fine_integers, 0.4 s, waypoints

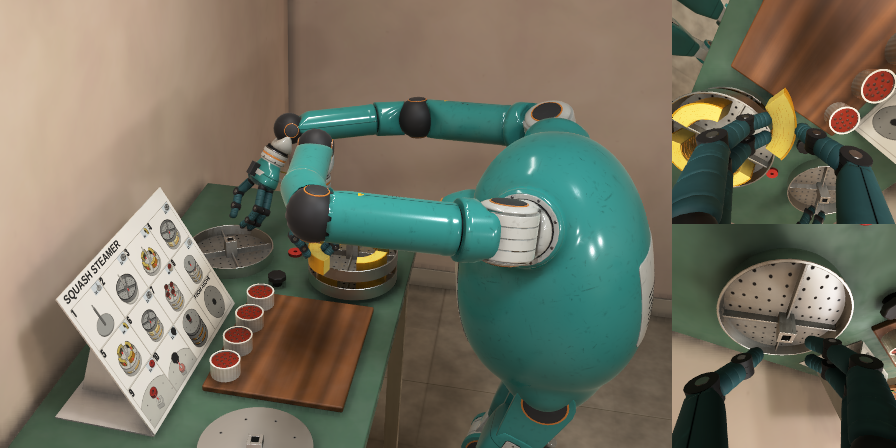R 679 -60 92, 32 47 -82, -83 56 0, 45, tips 0 -32 146, 12 31 147, -12 31 147. L 434 83 142, -1 -1 -100, 75 66 -1, 24, tips 0 20 145, 12 -21 147, -12 -21 146. Base. Camera -160 1551 1097, 31 -82 -49, -93 -36 2
67935,-6005,9181,-12056,22830,3786,4528,0,-3156,14573,1151,3062,14669,-1151,3103,14698,43377,8266,14164,-12897,-28628,222,2407,0,2034,14515,1152,-2076,14653,-1151,-2089,14647,0,0,0

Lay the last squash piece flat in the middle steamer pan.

67946,-6022,9209,-12048,22827,3785,4573,0,-3182,14579,1152,3146,14660,-1152,3154,14690,44009,2020,14111,-9518,-30002,241,938,0,972,14120,1151,-1147,14425,-1152,-1261,14397,3,-23,0
